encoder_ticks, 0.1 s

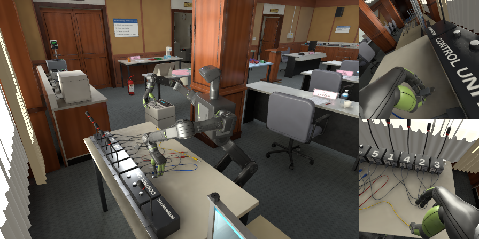R joints 136 80 -111 105 -68 89 -141, 383 -341 1078, -34 36 -87, 93 0 -37, 44, tips 15 17 124, 24 76 125, 7 77 125, -10 41 66, -21 39 60. L joints 98 16 -121 80 -87 104 -1, 492 205 843, 11 15 -98, 45 -89 -8, 9, tips 15 -35 124, 24 -60 126, 6 -58 125, -10 -43 56, -22 -42 51. Torso joints 363. Base. Camera 709 1196 1642, -31 -86 -40, -94 34 0
3594,2954,789,3243,1271,3057,441,44,15,17,124,24,76,125,7,77,125,-10,41,66,-21,39,60,3162,2234,666,2960,1054,3232,2039,9,15,-35,124,24,-60,126,6,-58,125,-10,-43,56,-22,-42,51,363,0,0,2048

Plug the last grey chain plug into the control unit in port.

3594,2954,789,3243,1271,3057,441,45,15,17,124,24,76,125,6,77,125,-10,41,66,-21,39,60,3152,2219,666,2885,1041,3226,1988,0,17,-52,119,22,-52,123,6,-52,122,-10,-42,56,-21,-41,52,363,0,0,2048
